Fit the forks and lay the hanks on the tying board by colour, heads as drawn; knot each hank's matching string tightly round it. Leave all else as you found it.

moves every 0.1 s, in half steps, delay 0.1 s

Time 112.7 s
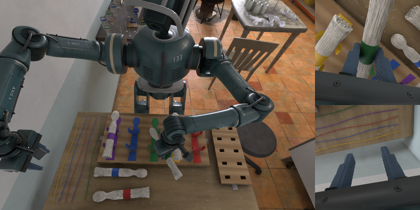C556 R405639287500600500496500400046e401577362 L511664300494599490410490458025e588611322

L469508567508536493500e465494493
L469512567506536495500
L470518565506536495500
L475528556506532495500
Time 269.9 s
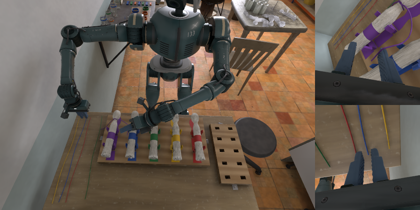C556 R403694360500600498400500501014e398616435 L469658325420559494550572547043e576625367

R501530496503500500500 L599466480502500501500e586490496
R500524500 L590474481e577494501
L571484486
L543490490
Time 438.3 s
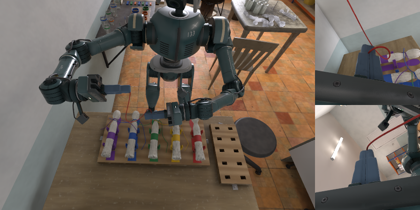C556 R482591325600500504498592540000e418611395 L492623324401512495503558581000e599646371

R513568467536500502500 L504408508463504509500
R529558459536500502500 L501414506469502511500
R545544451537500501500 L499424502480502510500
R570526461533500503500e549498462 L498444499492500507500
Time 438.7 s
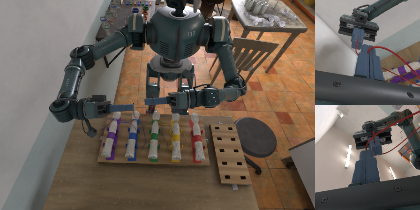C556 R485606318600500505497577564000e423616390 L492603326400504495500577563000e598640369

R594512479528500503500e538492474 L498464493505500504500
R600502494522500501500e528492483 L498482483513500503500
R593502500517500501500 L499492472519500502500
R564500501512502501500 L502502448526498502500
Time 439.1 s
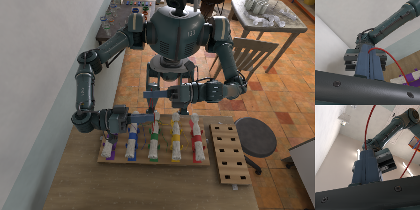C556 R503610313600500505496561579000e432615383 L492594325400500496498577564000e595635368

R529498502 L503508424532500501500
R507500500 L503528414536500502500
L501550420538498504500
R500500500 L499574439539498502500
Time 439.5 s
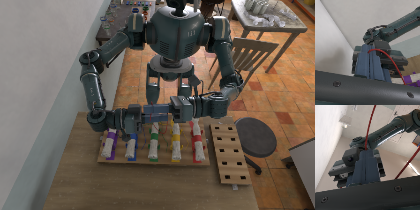C556 R511609313600501505496557582000e434615382 L492596311400500496497561579000e587631367

L495588466537500501500
L492586484533500500500
L493570492524498501500
L497542498514498501500
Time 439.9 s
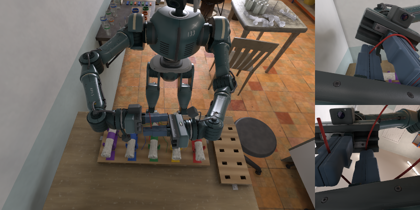C556 R511609313600501505496557582000e434615382 L491613301400500496496537593000e581633368

L500516500
L500502500
L500500500501500498500
hold
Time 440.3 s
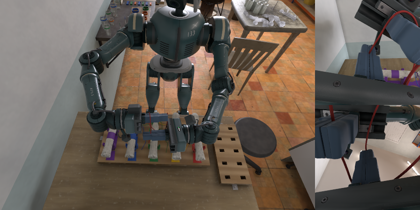C556 R511609313600501505496557582000e434615382 L491619301400500495495531595000e581636368

hold
L500500500
hold
hold
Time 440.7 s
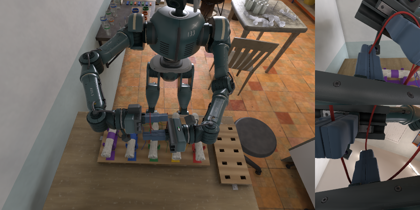C556 R511609313600501505496557582000e434615382 L491619301400500495496531595000e581636368

hold
hold
hold
hold
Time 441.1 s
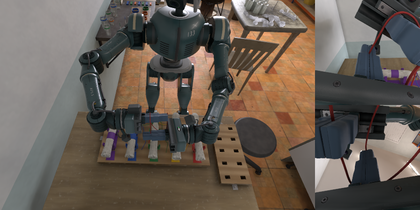C556 R511609313600501505496557582000e434615382 L491619301400500495496531595000e581636368

hold
hold
L500500500500500500516
hold
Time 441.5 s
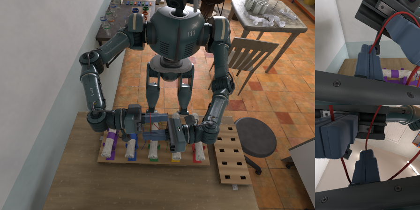C556 R511609313600501505496557582000e434615382 L491619301400500495496531595000e581636368

hold
hold
L503500500
L524500501509500502500
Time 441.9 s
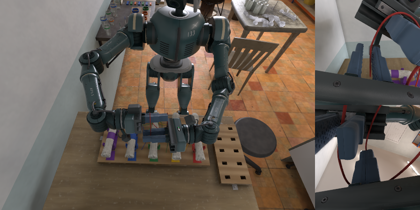C556 R511609313600501505496557582000e434615382 L491619301400500495496531595016e581636368

L550500503519500502500
R501500498500506500500 L568502504522500501500
R502500497500514500500 L571502506522500501500
R499500494500524500500 L567504511522500501500
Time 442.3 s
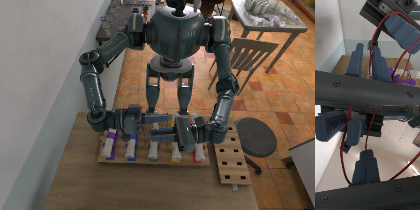C556 R511609313600501503497557582000e433615382 L500619302400500495495521598016e588639368

R499500494500532500500 L561504516522500501500
R498500493500534500500 L545504520516496502500
R498500493500534500500 L530502523509492502500
R498502493500534500500 L517500528506490499500
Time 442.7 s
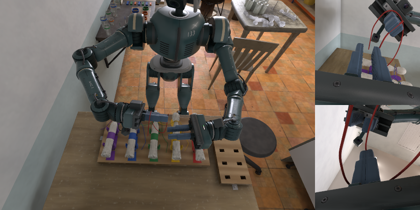C556 R511609311598500482514557581000e425615388 L513620305400500494494506600016e601644371

R496502492500536500500 L510500533504488501500
R496500492500538500500 L505500536504486501500
R496498492500536500500 L505500536504486501500
R496500492500534500500 L505498536503486500500
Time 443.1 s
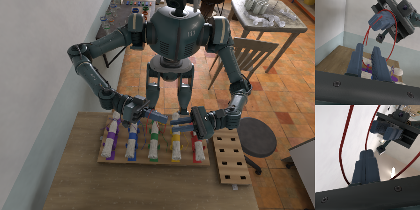C556 R511610310590500457535557574000e418614395 L515620311401500485485502599016e611649376

R495500494500534500500 L503502535503488500500
R495500496500522500500 L503500522502492501500
L501500508
R500502497
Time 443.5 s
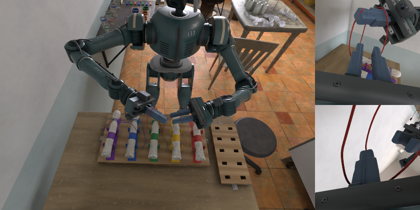C556 R510609309579500439550557565000e416611398 L516620318403500476476500597016e619649379

hold
hold
hold
hold
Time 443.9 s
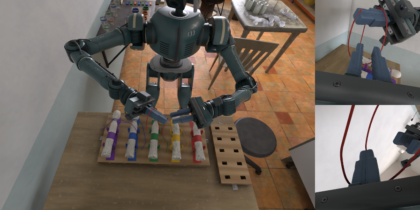C556 R510609309579500438550557565000e416611398 L516620318403500476476500597016e619650379

R503500500
hold
hold
hold
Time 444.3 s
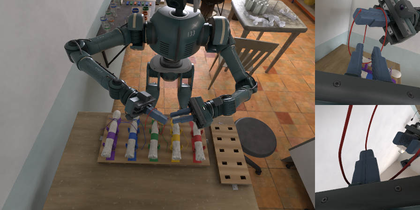C556 R510609309579500438550557565000e416611397 L516620318403500476476500597016e619650379

hold
hold
hold
hold
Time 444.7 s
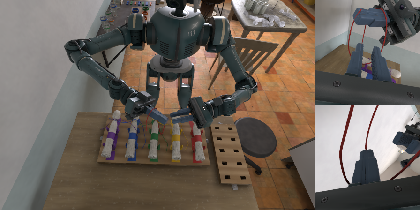C556 R510609309579500438550557565000e416611397 L516620318403500476476500597016e619650379

hold
hold
hold
hold
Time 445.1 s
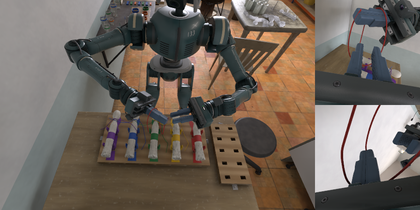C556 R510609309579500439550557565000e416611397 L516620318403500476476500597016e619650379

hold
hold
hold
hold
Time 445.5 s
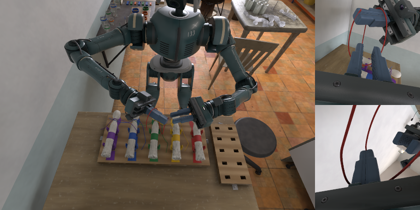C556 R510609309579500438550557565000e416611397 L516620318403500476476500597016e619650379

hold
hold
hold
hold
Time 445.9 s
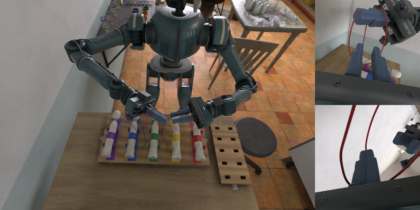C556 R510609309579500438550557565000e416611397 L516620318403500476476500597016e619650379

hold
hold
hold
hold
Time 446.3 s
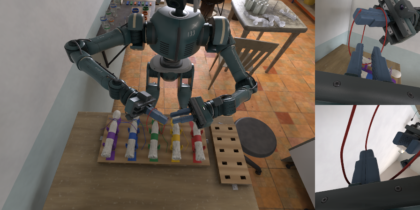C556 R510609309579500438550557565000e416611397 L516620318403500476476500597016e619650379

hold
L461506485
L428510473
L430508477
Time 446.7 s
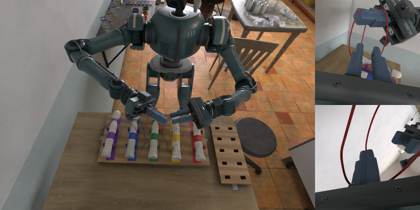C556 R511609309579500438550557565000e416611397 L514620317403500476476500597016e617649378

R497500500 L454504485
L445500486
L423500482
L431500482
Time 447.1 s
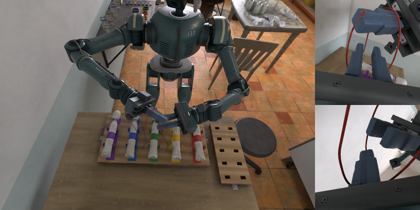C556 R510609309579500439550557565000e416611397 L500621313403500476476500597016e605648374

L454500485
L480500493
L494500498
hold
